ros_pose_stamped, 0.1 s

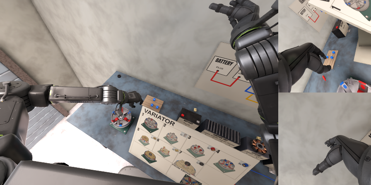R 541 -182 587, 77 61 17, 61 -79 4, 81, tips 13 -10 103, 18 89 104, 3 90 105, -11 90 102, -24 88 86. L 451 58 151, 17 -11 -98, -49 86 -18, 14, tips 12 -20 104, 12 -58 106, 6 -36 61, -9 -34 55, -18 -32 49. Base. Camera 129 9 673, 62 7 -78, 12 -99 0
right_pose: {position: {x: 0.5408, y: -0.1819, z: 0.5874}, orientation: {x: -0.604, y: -0.222, z: -0.728, w: 0.236}}
right_gripper: {position: 0.0806}
right_thumb: {thumb_x: 0.0125, thumb_y: -0.0103, thumb_z: 0.1033}
right_index: {index_x: 0.0178, index_y: 0.0890, index_z: 0.1043}
right_middle: {middle_x: 0.0033, middle_y: 0.0896, middle_z: 0.1053}
right_ring: {ring_x: -0.0106, ring_y: 0.0899, ring_z: 0.1022}
right_little: {little_x: -0.0237, little_y: 0.0879, little_z: 0.0858}
left_pose: {position: {x: 0.4507, y: 0.0580, z: 0.1508}, orientation: {x: -0.258, y: 0.961, z: -0.076, w: 0.066}}
left_gripper: {position: 0.0141}
left_thumb: {thumb_x: 0.0125, thumb_y: -0.0202, thumb_z: 0.1045}
left_index: {index_x: 0.0125, index_y: -0.0578, index_z: 0.1057}
left_middle: {middle_x: 0.0056, middle_y: -0.0361, middle_z: 0.0613}
left_ring: {ring_x: -0.0085, ring_y: -0.0339, ring_z: 0.0546}
left_little: {little_x: -0.0181, little_y: -0.0324, little_z: 0.0494}
base: {forward: 0.0000, left: 0.0000, turn_left: 0.000}

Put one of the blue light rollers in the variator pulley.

right_pose: {position: {x: 0.5407, y: -0.1819, z: 0.5875}, orientation: {x: -0.603, y: -0.223, z: -0.728, w: 0.237}}
left_pose: {position: {x: 0.4763, y: 0.0255, z: 0.1445}, orientation: {x: -0.093, y: 0.985, z: -0.074, w: 0.124}}
left_gripper: {position: 0.0140}
left_thumb: {thumb_x: 0.0126, thumb_y: -0.0195, thumb_z: 0.1044}
left_index: {index_x: 0.0124, index_y: -0.0576, index_z: 0.1056}
left_middle: {middle_x: 0.0056, middle_y: -0.0360, middle_z: 0.0623}
left_ring: {ring_x: -0.0086, ring_y: -0.0340, ring_z: 0.0551}
left_little: {little_x: -0.0179, little_y: -0.0325, little_z: 0.0496}
